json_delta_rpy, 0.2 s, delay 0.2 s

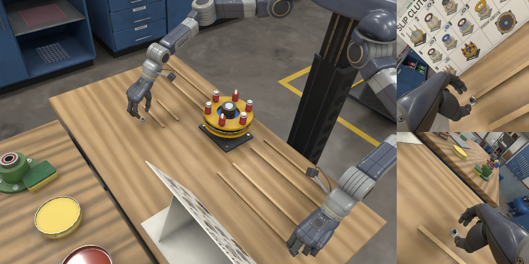R 691 -236 47, 0 0 -100, 97 24 0, 32, tips 15 23 124, 24 70 126, 6 71 125, -10 40 66, -21 39 60. L 553 494 49, 0 1 -100, -100 -8 0, 32, tips 15 -23 124, 23 -70 125, 6 -71 125, -10 -40 66, -21 -39 60. Base. Camera 1051 695 896, -40 -59 -70, -85 53 4

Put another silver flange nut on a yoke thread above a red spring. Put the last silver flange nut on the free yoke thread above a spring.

{"right": {"position": {"x": -0.4, "y": 0.1, "z": -12.3}}, "left": {"position": {"x": -0.3, "y": -0.9, "z": -13.3}, "rotation": {"roll": -0.3, "pitch": -0.4, "yaw": 0.0}, "grip": 0.34}}
